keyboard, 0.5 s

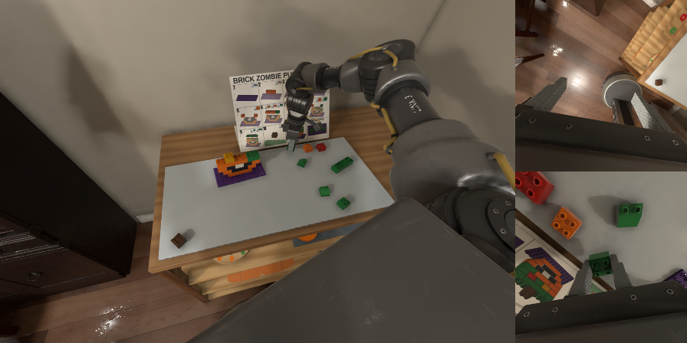R 143 569 617, -1 100 0, -29 0 -96, 31. L -573 241 105, 0 100 0, 87 0 50, 110. Base. Head -30 50. Camera 616, 0 77 64, 100 0 0

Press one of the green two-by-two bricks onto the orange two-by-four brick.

R> a87 r60 s46 q13 x31
